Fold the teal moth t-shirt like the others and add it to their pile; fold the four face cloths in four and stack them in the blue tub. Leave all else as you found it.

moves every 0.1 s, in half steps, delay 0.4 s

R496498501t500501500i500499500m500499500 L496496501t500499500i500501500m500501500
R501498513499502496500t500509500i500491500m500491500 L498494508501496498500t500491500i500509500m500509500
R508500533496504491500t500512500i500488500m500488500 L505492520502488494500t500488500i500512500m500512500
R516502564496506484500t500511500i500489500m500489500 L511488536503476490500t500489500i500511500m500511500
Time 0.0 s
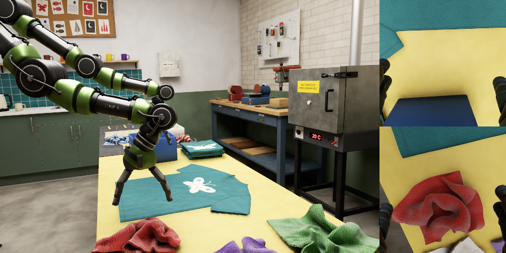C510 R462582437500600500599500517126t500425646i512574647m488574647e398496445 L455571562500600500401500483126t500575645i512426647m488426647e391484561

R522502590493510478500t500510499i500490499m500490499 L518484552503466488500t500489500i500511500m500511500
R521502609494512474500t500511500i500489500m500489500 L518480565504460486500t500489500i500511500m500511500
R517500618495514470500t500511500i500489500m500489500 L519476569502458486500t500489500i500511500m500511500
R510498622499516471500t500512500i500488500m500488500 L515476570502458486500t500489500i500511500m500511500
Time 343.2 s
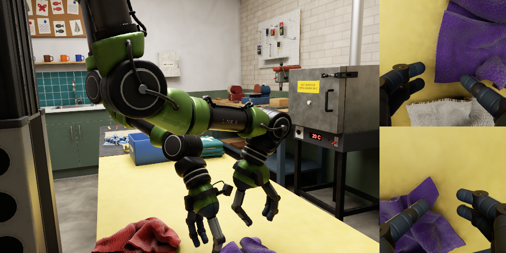C510 R537588414515599505594484530035t500473646i512526646m488525647e472504378 L505596398507600502547499412045t500531645i512470646m488470646e435504467

R492536499494478509500 L497510501
R493530497494484509500 L497508501
R494522498497488507500
R496514499 L498504499
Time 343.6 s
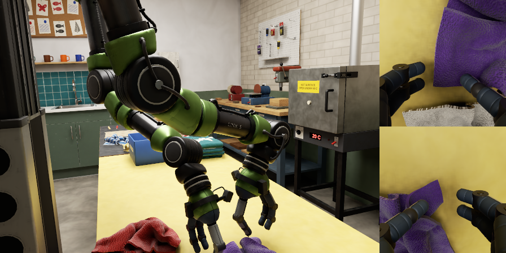C510 R536595415509600503587491549036t500473646i512526647m488525647e478502382 L505600398507600502547498412045t500531645i512470646m488470646e437504465

R496510499
R498508499 L498504499
R498508499 L498504499
R498510499 L498506499
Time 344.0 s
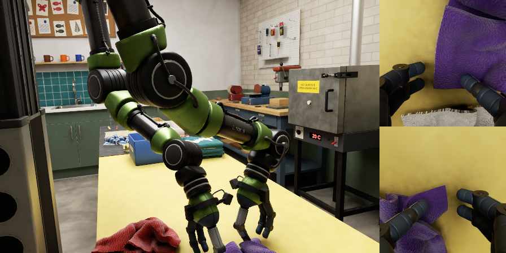C510 R535600414504600501582496557036t500473646i512526647m488525647e483500386 L505601398507600502547498412045t500531645i512470646m488470646e437504465

R497510501 L498506499
R499510502
L499504502
R498510499 Lt500501501
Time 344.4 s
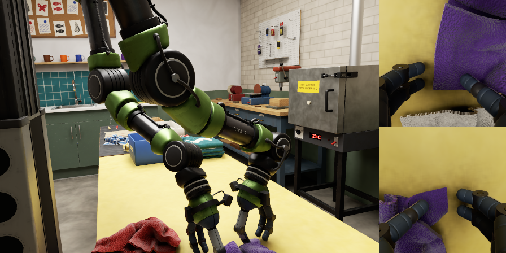C510 R535601414503600501582497558035t500473645i512526647m488525647e484500386 L505602398507600502547498412045t500531645i512470646m488470646e438504464

hold
hold
Rt500499501 Lt500502501m500500501
hold
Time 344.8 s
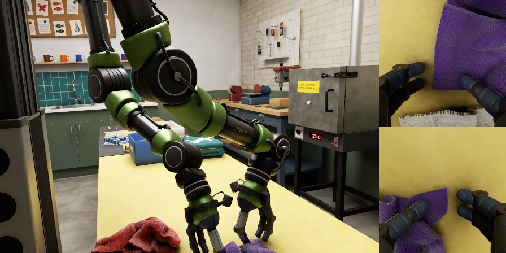C510 R535602414503600501582498558035t500473645i512526647m488525647e486499387 L505602398507600502547498412044t500531645i512470646m488469646e438503464

hold
R496508499t500503501i500495500m500495500 Lt500495500i500504500m500505500
R494508498501500498500
R494508498t500503501i500495500m500495500 Lt500494500m500505500
R494508498500500500500t500504501i500495500m500495500 L497506503t500494500i500504501m500505500
R494506498i500495500m500495500 Lt500494500i500504501m500505500
R493506497t500498500i500495500m500495500 Lt500494500i500504500m500505500
